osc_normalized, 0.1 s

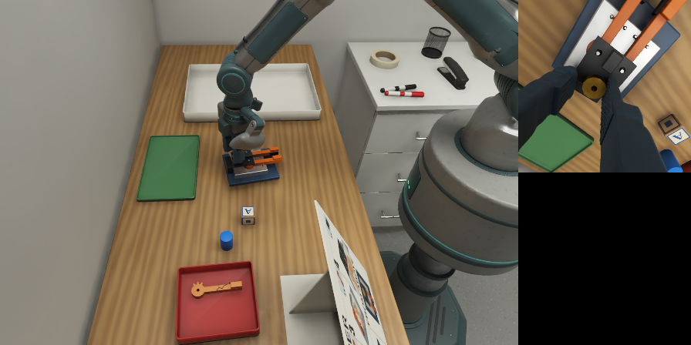R 606 176 66, 0 0 -100, -84 54 0, 33. Base. Camera 282 788 736, 27 -63 -73, -91 -42 3

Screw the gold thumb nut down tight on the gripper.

[0.003, 0.001, -0.001, 0.006, -0.003, -0.004, 0.69, 0.000, 0.000, 0.000]
